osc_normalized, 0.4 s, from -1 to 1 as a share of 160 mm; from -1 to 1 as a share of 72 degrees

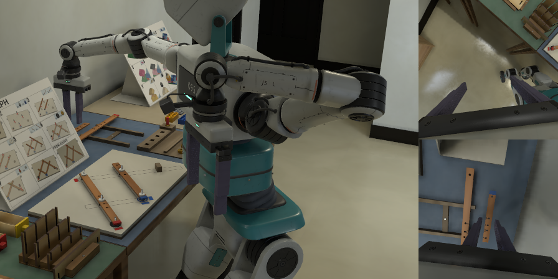R 293 -767 53, 0 0 -100, 70 -72 0, 36. L 282 403 321, 0 0 -100, 0 -100 0, 128. Base. Camera 777 1488 942, -38 -84 -39, -91 40 4

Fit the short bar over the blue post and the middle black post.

[0.014, -0.008, -0.144, 0.000, 0.000, 0.000, 0.44, 0.000, 0.000, 0.000, 0.000, 0.000, 0.000, -1.00, 0.000, 0.000, 0.000]
